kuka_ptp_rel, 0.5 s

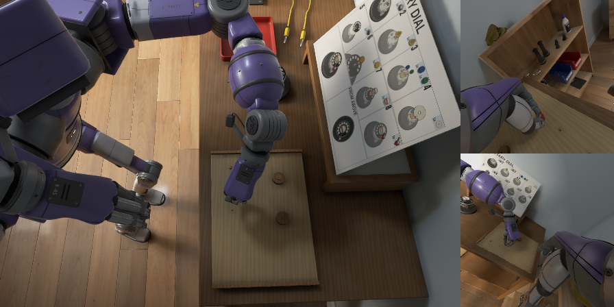R joints -22 114 116 134 114 -101 60, 311 -182 1201, 0 0 -100, 97 25 0, 96, tips 15 -12 123, 21 106 124, 4 106 125, -13 107 122. L joints 124 31 -100 93 119 -53 -46, 487 -15 923, -1 -1 -100, 13 99 -1, 0, tips 15 -37 124, 16 -60 125, 7 -44 67, -10 -40 59. Torso joints 382. Base. Camera 531 -255 1732, -10 39 -92, 95 30 2

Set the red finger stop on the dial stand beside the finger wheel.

R: PTP_REL {A1 -0.03, A2 -0.10, A3 0.01, A4 -0.08, A5 -0.02, A6 -0.01, A7 -0.17}
L: PTP_REL {A1 10.51, A2 21.65, A3 -5.74, A4 16.39, A5 -7.88, A6 4.83, A7 22.01}
L: SET_middle({middle_x 0.1, middle_y -1.1, middle_z -2.9})
L: SET_ring({ring_x 0.0, ring_y -1.2, ring_z -1.4})
